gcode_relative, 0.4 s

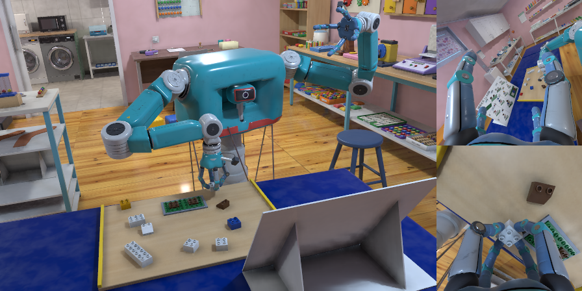R 308 -260 55, -1 0 -100, -28 -96 0, 27, tips 0 -20 122, 20 0 122, 0 20 122, -20 0 122. L 391 187 518, 19 -98 -7, -96 -20 21, 126, tips 0 73 123, 73 0 123, 0 -73 123, -73 0 123. Base. Camera 1319 -799 658, -81 45 -37, 51 86 -6

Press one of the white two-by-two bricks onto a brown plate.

T1 G91 G1 X4.4 Y-66.5 Z3.0 A0.1 B0.0 C0.8 S11.2
